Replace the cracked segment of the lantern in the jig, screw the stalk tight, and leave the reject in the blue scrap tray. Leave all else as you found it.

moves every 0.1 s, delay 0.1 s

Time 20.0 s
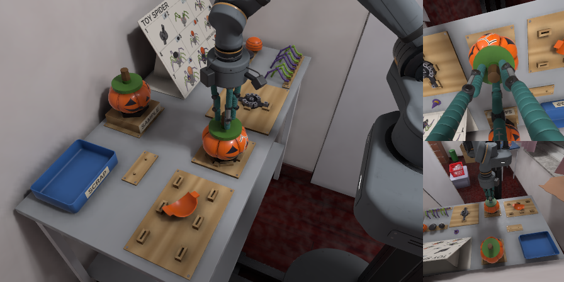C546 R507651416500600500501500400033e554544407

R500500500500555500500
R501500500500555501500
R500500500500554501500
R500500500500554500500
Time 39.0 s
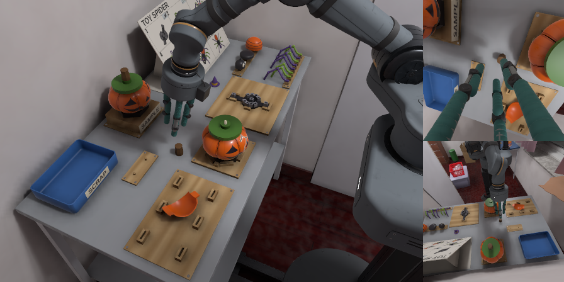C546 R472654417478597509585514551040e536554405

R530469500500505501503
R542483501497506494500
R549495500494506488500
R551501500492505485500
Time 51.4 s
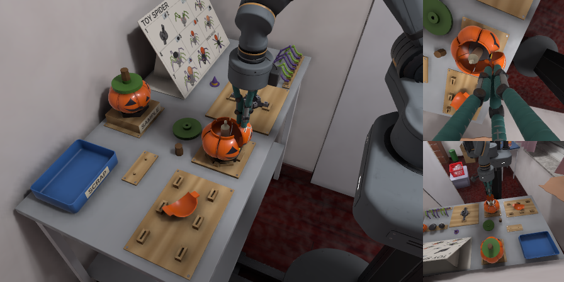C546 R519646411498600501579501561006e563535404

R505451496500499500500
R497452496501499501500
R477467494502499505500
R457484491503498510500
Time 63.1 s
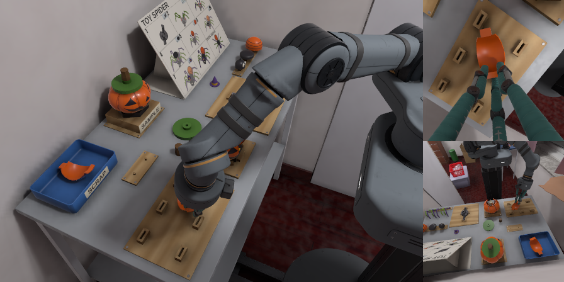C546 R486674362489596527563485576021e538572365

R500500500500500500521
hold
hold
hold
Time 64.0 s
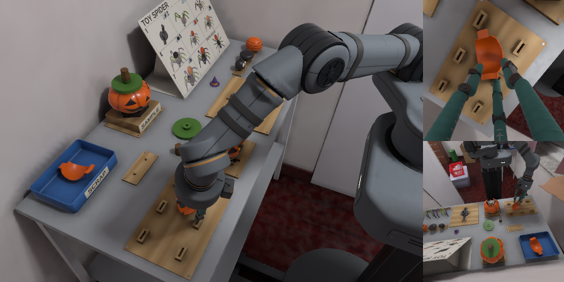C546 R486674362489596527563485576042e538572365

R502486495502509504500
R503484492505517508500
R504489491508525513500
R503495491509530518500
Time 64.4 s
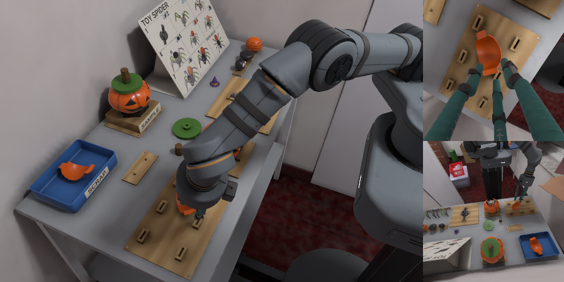C546 R487669359487594532574488567042e540570362

R503499492509531521500e507522474
R503500492509530522491e504528473
R503502493509528524500
R502504493508524524489
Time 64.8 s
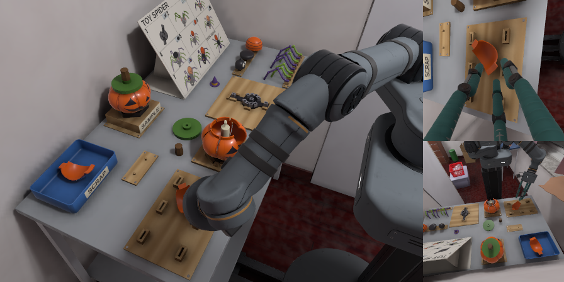C546 R489667356480583552596508526041e543578351

R502504495505517519500
R501503497503511512500
R501501499502505506500
hold
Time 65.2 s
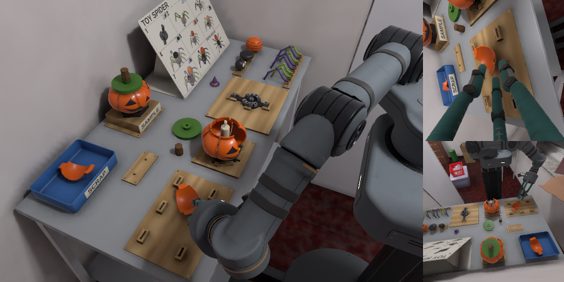C546 R489669353474572565594534500030e543587343

hold
hold
hold
R496505501501501496500
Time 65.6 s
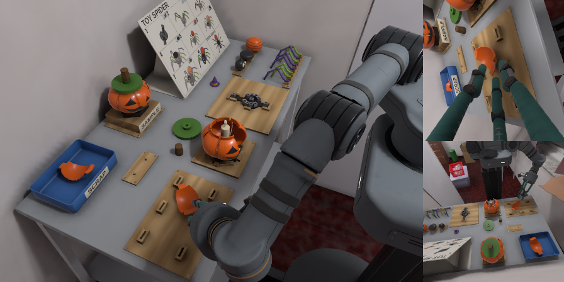C546 R489669353474570566593536499030e544588343

R492511503503502494500
R490514505503502493500
R491514508503502494500
R494511510
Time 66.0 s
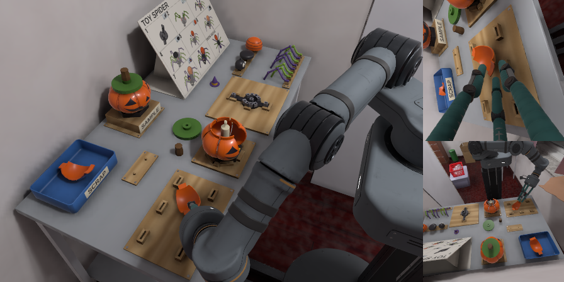C546 R486673355482570569596527498030e536592341

R497508509
R499504505
hold
R500500500
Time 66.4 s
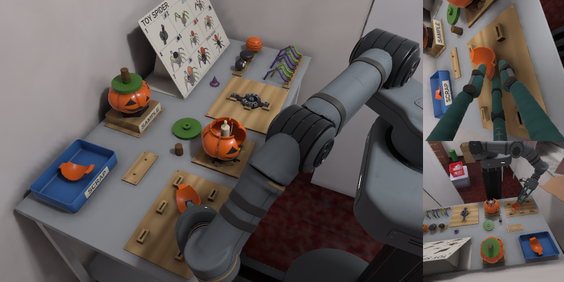C546 R485676358483569570596526497030e533595342

R500500500500500500470
hold
hold
hold
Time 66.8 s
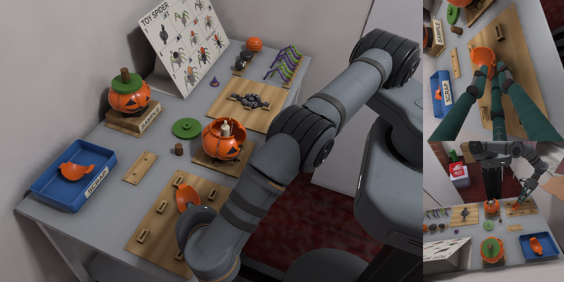C546 R485676358483569570596526497019e533595342

hold
hold
hold
hold
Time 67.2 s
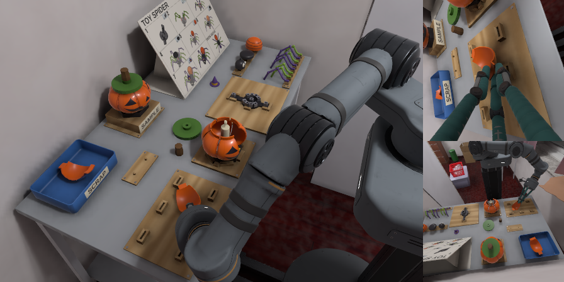C546 R485676358483569570596526498014e533595342

R499497502
R499493504
R498491506e502493507
R498489508e503494508
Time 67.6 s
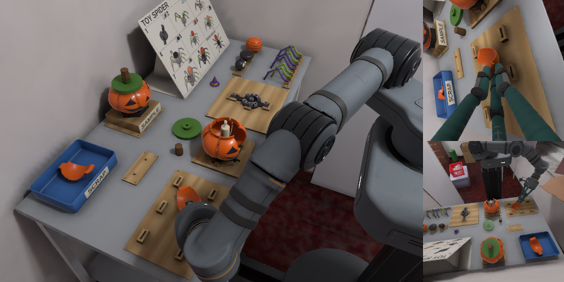C546 R484674359483569570596527498011e534594342

R497482508
R497475507
R498464504
R502456502500499500500
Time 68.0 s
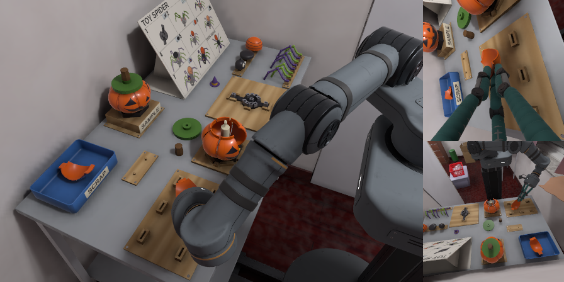C546 R483665362483570570596526498010e535588346

R513457506498495499500
R525464513496491498500
R536472519494488497500e548445526
R541478521493486496500e548436528
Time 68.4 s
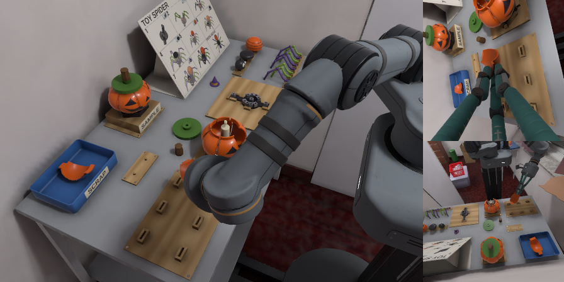C546 R491647366476573564596525507010e545570352

R542482522493485495500e545437530
R542484524492485494500e541442534
R541487528490485492500e537447541
R539490532488484489500e532455547
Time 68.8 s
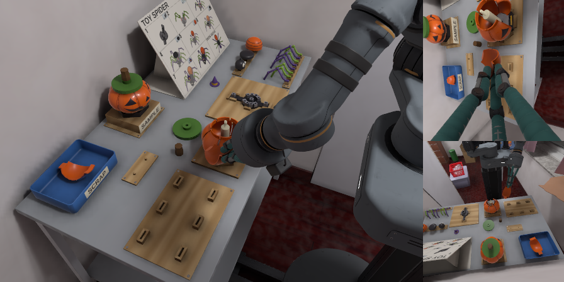C546 R509639376466582547593522529010e567543365

R533497537487484486500e523465550
R526503539487485484500
R517506538488487484500
R509509535489489485500
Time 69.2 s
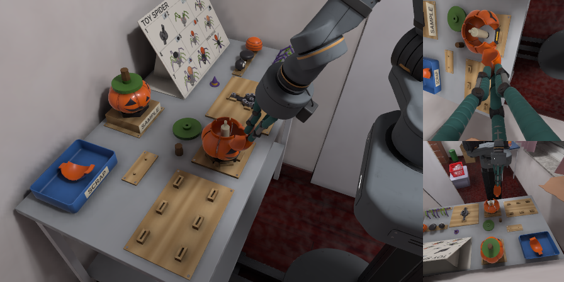C546 R523638392476594522587512547010e579527386

R506510533490490485500
R501514531491490486500
R496518529492491488500
R492517521496494493500
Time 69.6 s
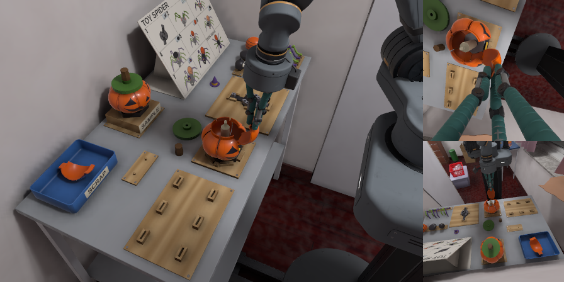C546 R524644406495600503581502559010e570527399

R490512511
R494506503
hold
R500500500500500500500
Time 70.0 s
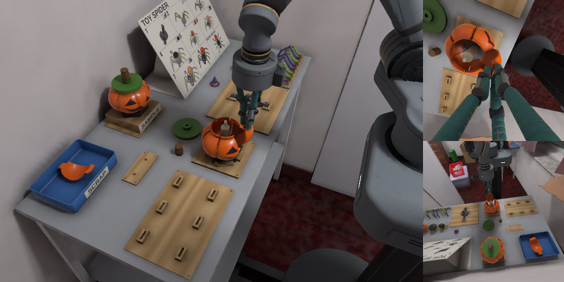C546 R521649410499600501579500562010e561531404

R500500501
hold
hold
hold
R499500500498501497500
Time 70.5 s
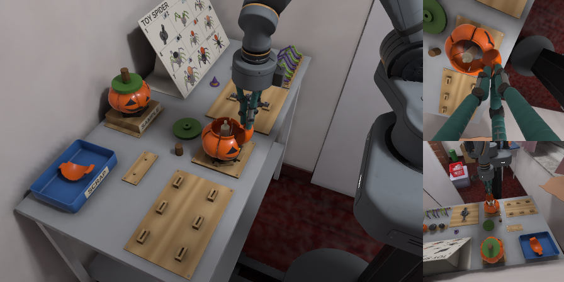C546 R521649410500600500579500562010e561531404

R499500500497501493500
R498501500495502490500
R498502500494503488500
R499502500494502489500
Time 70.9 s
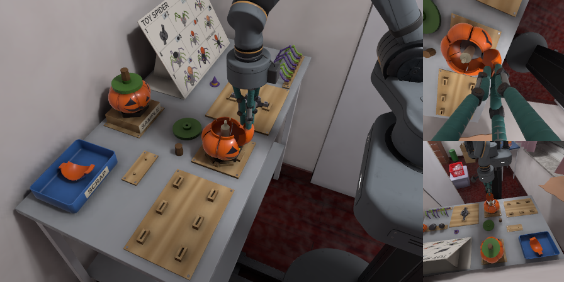C546 R521648410509600495580496560009e556534406

R500501500496501492500
R500500499498501496500
hold
hold
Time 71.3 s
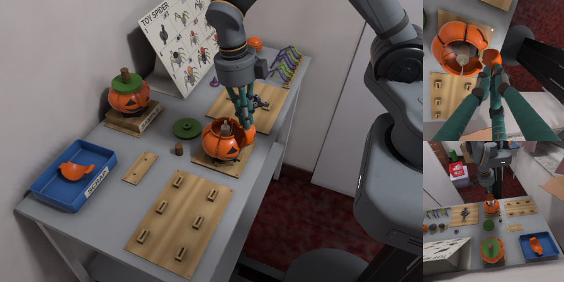C546 R520649410521597488580490559009e548538408

hold
R496504502500500499500
R493508503501500498500
R490512503501500498500
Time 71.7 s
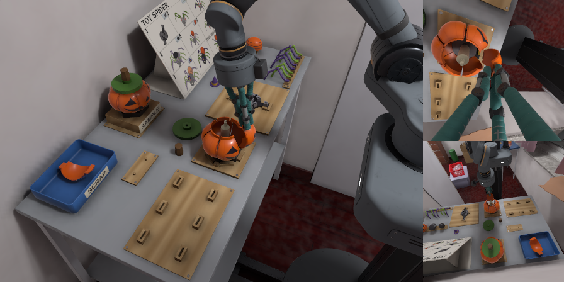C546 R520649410521597488580490559009e547538409

R490513502
R493512502500500500500
R497509501500500500500
R499507500
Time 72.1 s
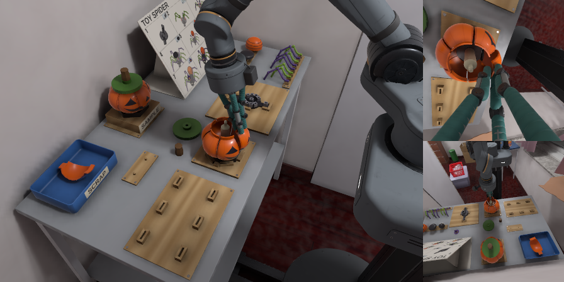C546 R516655411524596489580487559009e540543409

R500506500
hold
hold
hold
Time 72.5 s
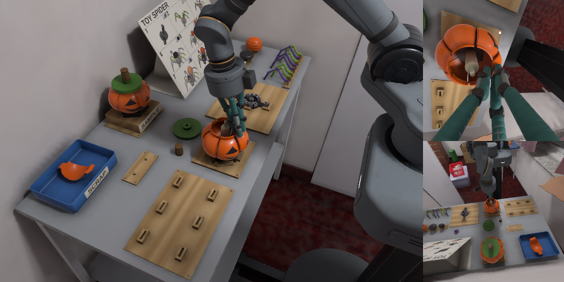C546 R516657412523597489580487558009e539545410

R501503500
R501506499
R501507499500500501500
R502506499501500501500
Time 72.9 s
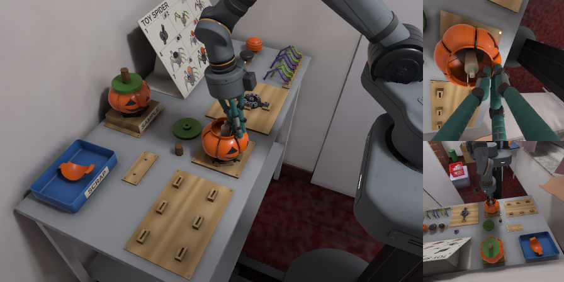C546 R516659411523597489580488558009e539545410

hold
R501503500500500500500
hold
hold
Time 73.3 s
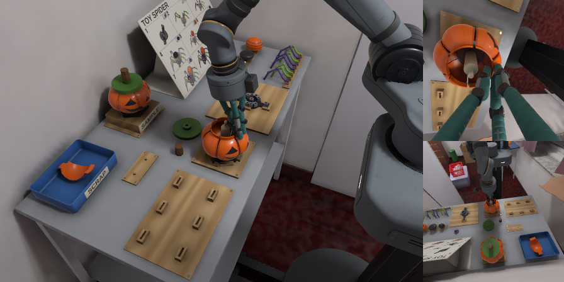C546 R516659411522597490581488558009e540545409

R501502500
R501501500500499500510
R501501500500499500506
hold
hold
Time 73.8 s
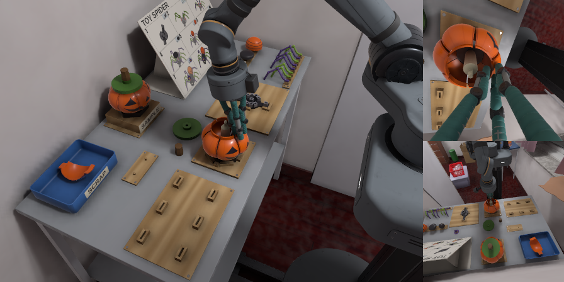C546 R517659411521597490580488558016e540545409

R499499500
R499494500
R500487500
R501481500
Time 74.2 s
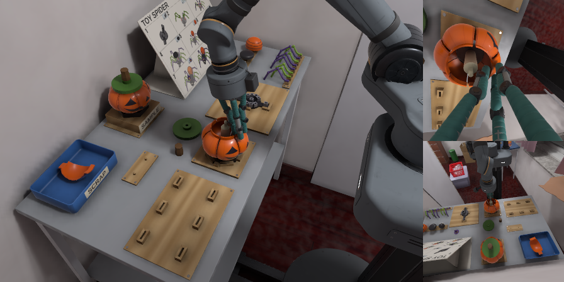C546 R516657411521597490580488558016e540544409

R499475501500500500503
R494470505501501502500
R486469510502502504511
R474480519504503508500
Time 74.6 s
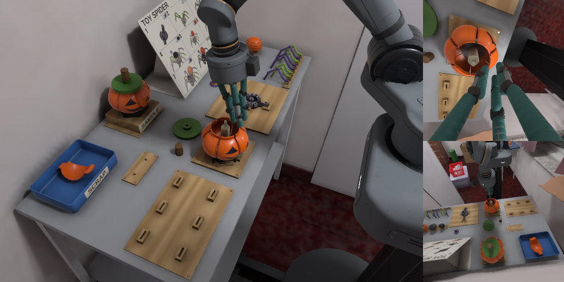C546 R515646413519598491581490557020e545538408

R463493528507504511513
R458500533508505513500
R456501533508505514513e498508507
R457500533508505515500e497510508
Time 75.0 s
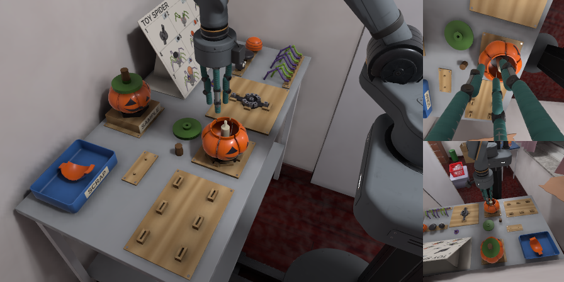C546 R499642425502600500586499551036e546537410

R458502532508505515512
R460510530506506512500
R464521527504506508505
R477536518500506501500
